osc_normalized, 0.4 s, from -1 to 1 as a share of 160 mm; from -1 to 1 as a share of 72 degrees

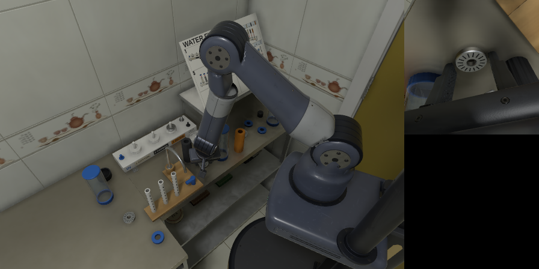R 464 -32 795, 24 -31 -92, 80 60 0, 48. Base. Camera 141 544 1614, 35 -62 -71, -89 -46 -3

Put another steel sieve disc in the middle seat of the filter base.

[0.002, 0.006, 0.020, 0.000, 0.000, 0.000, 0.45, 0.000, 0.000, 0.000]
